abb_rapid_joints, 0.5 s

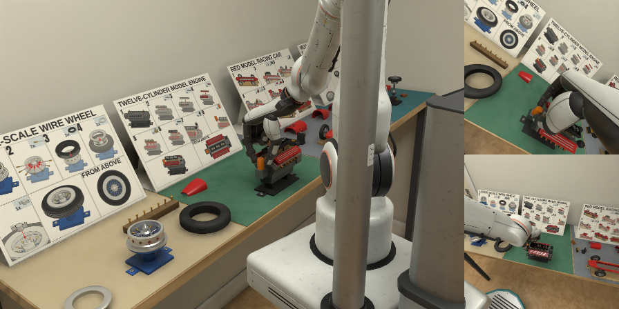R joints 31 -4 137 51 37 -104, 486 -118 115, 4 2 -100, 97 25 5, 10, tips 21 44 176, 24 87 178, 9 63 98, -14 59 88, -31 58 79. Torso joints 527. Base. Camera -469 675 641, 75 -54 -38, -60 -80 -5
MoveAbsJ [31.2,-4.1,137.4,51.4,36.8,-104.1], vmax, fine, tool0;
g_MoveTo 10.0;
Set_thumb [21.3,43.8,175.9];
Set_index [24.0,87.2,178.1];
Set_middle [9.2,63.0,98.3];
Set_ring [-13.7,59.2,87.5];
Set_little [-30.9,57.6,79.3];
Set_torso [527.0];
Set_base [0.0,0.0,0.0];

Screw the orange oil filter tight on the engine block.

MoveAbsJ [31.1,-4.0,137.4,51.4,36.7,-104.0], vmax, fine, tool0;
g_MoveTo 0.0;
Set_thumb [13.0,60.6,175.2];
Set_index [33.7,70.8,175.4];
Set_middle [9.2,62.9,97.4];
Set_ring [-13.8,59.1,86.6];
Set_little [-30.6,57.6,79.5];
Set_base [-0.1,0.2,0.0];
